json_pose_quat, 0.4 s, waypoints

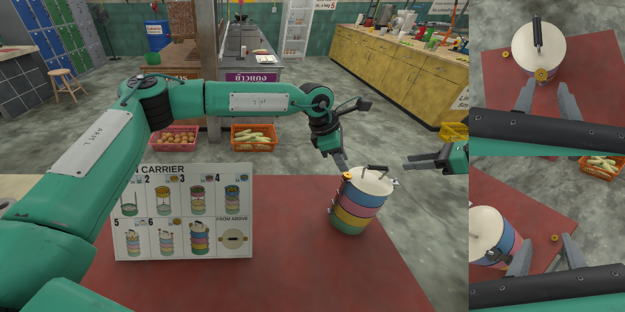R 759 -338 233, 35 67 -66, 89 -46 0, 45. L 634 -122 277, 6 -57 -82, -100 2 -8, 34. Base. Camera 138 26 643, 73 25 -63, 32 -95 0
{"right": {"position": [0.759, -0.338, 0.233], "rotation": [0.214, -0.778, -0.471, -0.355], "gripper": 0.045}, "left": {"position": [0.634, -0.122, 0.277], "rotation": [0.186, 0.660, -0.688, 0.238], "gripper": 0.034}, "base": [0.000, 0.000, 0.000]}

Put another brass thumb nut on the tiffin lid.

{"right": {"position": [0.802, -0.285, 0.080], "rotation": [0.224, -0.748, -0.541, -0.311]}, "left": {"position": [0.637, -0.121, 0.263], "rotation": [0.235, 0.726, -0.573, 0.299]}}
